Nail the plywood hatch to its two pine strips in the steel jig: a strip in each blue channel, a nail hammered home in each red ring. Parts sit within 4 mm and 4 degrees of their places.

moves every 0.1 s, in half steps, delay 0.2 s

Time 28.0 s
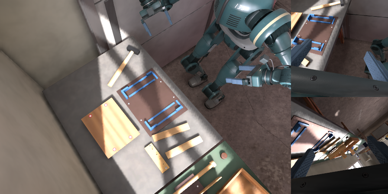C567 R508739446546562436588460524110e515763516 L585725372429558540566533568110e673749361

hold
R500494500 L500494500
R500482500e500482500 L500482500e500482500
R500466500e500464500 L500464500e500464500
R500452500e499454498 L500452500e499454498
R500450500e496452498 L500450500e498452497
R500454500e497454499 L500454500e499454498
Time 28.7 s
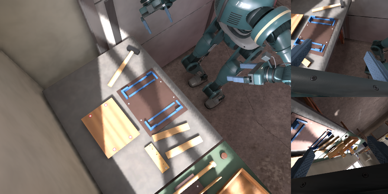C567 R508733446546562436588460524110e514759516 L585719372429558540566533568110e673744361

R500456500e500458500 L500458500e500456500
R500464500e503462501 L500464500e502462503
R500478500e506472503 L500478500e502476508
hold
hold
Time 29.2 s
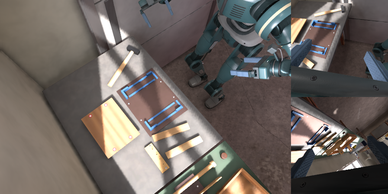C567 R508721446546562436588460524110e515746516 L585707372429558540566533568110e673731361

hold
hold
hold
B503502501
B511506503
B522513506
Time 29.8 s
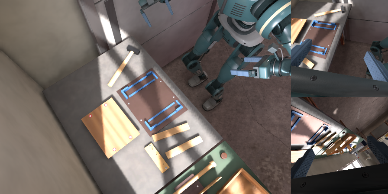C567 R508721446546562436588460524110e515745516 L585707372429558540566533568110e672731361

B534520510
B543526512
B549530514
B552531515
B552531515
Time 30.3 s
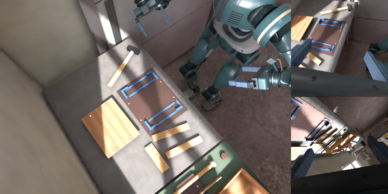C567 R500721426548562437588460527110e503745493 L580707354428558538563533570110e666731344

B550530514
B545527513
B537522511
B526516508
B515509504
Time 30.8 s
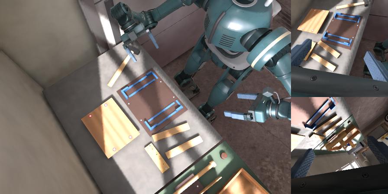C567 R488721392551562440586460532110e488745460 L571708324426558534560533573110e659731320

hold
hold
hold
hold
hold
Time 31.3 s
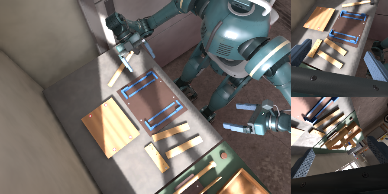C567 R486721386552562441586460533110e486745456 L570707319426558533559533574110e658731316

hold
hold
R505494504495496491496e499500514 L500494504504506500497
R510490510492494482491e498500529 L501490509512512500493
R513486515488492475500e499500538 L502484511516516500500
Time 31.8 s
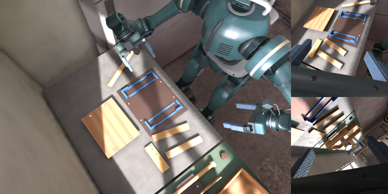C567 R486720386554560440584458534106e486745457 L570707319426558535560532573110e658731316

R516482516485488470494e499500542 L501480513519518501496
R514480517484488468500e500498544 L499476514523518503500
R513480518484490468494e503500542 L496474514524518505495
R509478520484490468500e512510528 L493470511523516508500
R506478522481492467493 L490470510524514509495
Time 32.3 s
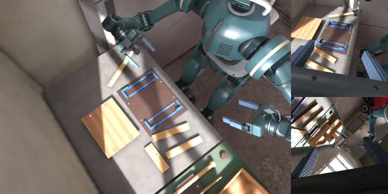C567 R490716390572534440567444548089e486745468 L570701322433548556571521567094e657726313

R504478523481492467500 L486468508527512510500
R502480524482492469494 L485468506527508510496
R499480526480492470500 L481468504525506511500
R495480528480494470493 L479470503528504512495
R491480528482496469500 L477470500528502512500
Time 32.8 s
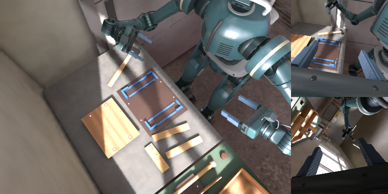C567 R491710397582500443545437564076e493752470 L566693324436527572576512563085e655724310

R489480529481496467492 L475470496528500512495
R488480530481496467500 L471472494528498512500
R483482531481498467492 L470476492528496512496e492506498
R481482532481500467500 L471478489527494510500
R480482533482500469492 L470478488527492507495
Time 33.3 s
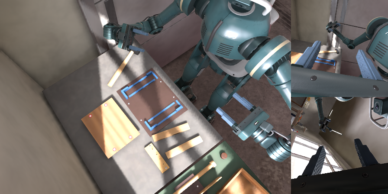C567 R488705405578466448524440576053e501758470 L559685323435500576576503565071e652725309

R477484532482500469500 L467480487527490507500
R474486531483498466491 L466484485527490507496
R471486533484500465500 L465486483527490507500
R468486532484500465490e533520490 L464490482526488506500
R468486532485500467500e532518488 L464492482526488506500
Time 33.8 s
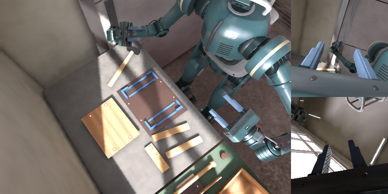C567 R481700414563436456507449586036e509764469 L550680320429477567570491571062e648730309

R465486532487500466490 L462494483526488506500
R462488531486500464500 L462498483527486503500
R460490530488500463491 L462500483526486501497
R456490528489500465500 L460504484526486501500
R455490526489498465491 L460506484526486501500
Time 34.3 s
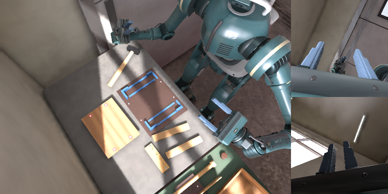C567 R471697423537414466492461592009e517768467 L539679315423460550562475574060e644736310

R453492523491498464500 L459510485527486498500
R452492521492498463500 L460514486526486497500
R449494520492498463500 L459518489525484495500
R450496517492498463500 L457520490525484495500
R448496514493498465500 L457524493524484493500
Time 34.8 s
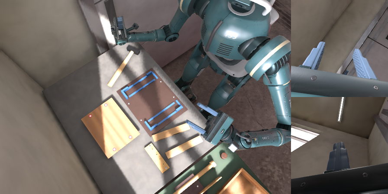C567 R458695429507403475479474594000e523770465 L528682311417451528551455573059e639742312

R448496509495498464500 L458528495523486491500
R447498505495496464500 L460532498522486490500
R452502505496496465500 L462534501522486490500
R469502502499498478500 L476522502514490492500
R489500502499500491500
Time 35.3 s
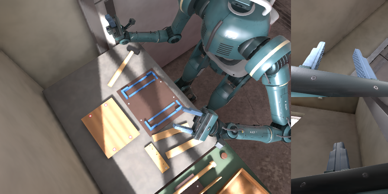C567 R444694432475405480470488595000e526771463 L517690310411454506537437568059e633746313

hold
hold
R497510495504502491500 L483520503508494493500
R494522490508502482500 L467542507514488485500
R492530486508502474500 L463552512517486481500
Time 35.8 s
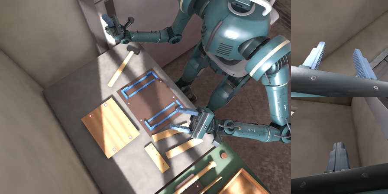C567 R443695432469407479469489595000e528771463 L514692311409457501533432566059e633745312

R488536484511504471500 L469556514515486478500
R487538482514504469500 L472560516511488475500
R488536484514502469500 L477564516507488473500
R487536485513502467500 L482564517505490472500
R488538486513504467500 L487564517502492471500e488486486
